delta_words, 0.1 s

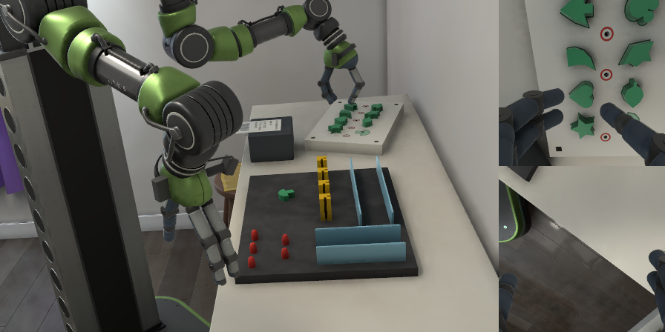R -129 482 756, 0 100 0, 63 0 -78, 126, tips 0 -75 146, 12 74 147, -12 74 147. L 187 557 1555, -2 100 2, 86 3 -51, 36, tips 0 27 145, 12 -26 146, -12 -26 146. Base. Camera 656, -4 42 90, 99 11 0

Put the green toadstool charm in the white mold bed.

R right 0 L left 29 up 2 near 65 cw 5 open 1t500500500i500501500m500499500 B500500500
